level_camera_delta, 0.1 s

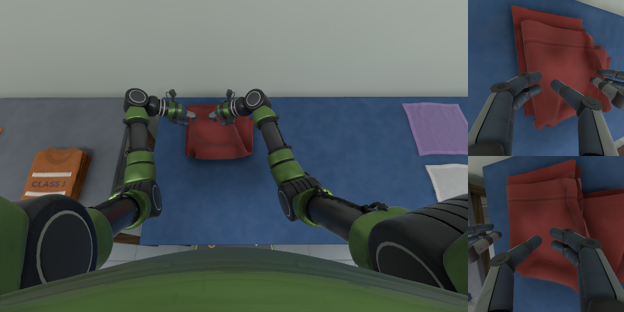R -62 790 513, -34 91 24, 94 33 10, 12, tips 0 -15 145, 12 14 146, -12 15 147. L -186 790 513, 34 91 25, 94 -33 -9, 13, tips 0 16 146, 12 -15 147, -12 -14 146. Base. Head 0 66. Camera 1693, 0 91 40, 100 0 0

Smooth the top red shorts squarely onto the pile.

R500499499500500500501t500500500i500500500m500500500 L500500499500500500499t500500500i500500500m500500500 B519500500 E499500
